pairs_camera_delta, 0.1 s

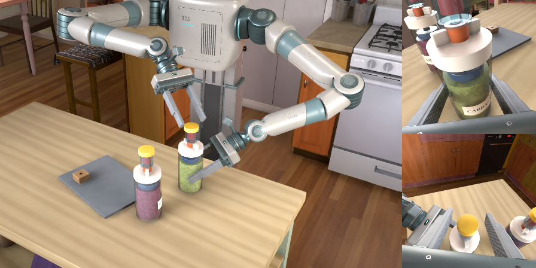R -29 -44 1315, 41 87 -28, -85 25 -47, 66. L -42 123 1410, -85 52 -1, -31 -49 82, 79. Base. Camera 887, 3 -86 -51

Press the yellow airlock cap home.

R: position x=+0 y=+12 z=+6 | L: position x=+0 y=+2 z=+1 rotation rx=+0.0 ry=+0.1 rz=-0.2 grip=-3 | base forward=+0 left=+0 turn_left=+0.0
